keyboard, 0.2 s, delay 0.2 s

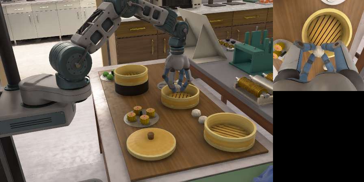R 157 488 1088, 0 100 0, 85 0 -53, 31, tips 0 -25 157, 25 0 157, 0 25 157, -26 0 157. Base. Camera 1306, -2 42 91, 100 5 0

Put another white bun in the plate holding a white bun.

> r1 w45 x15
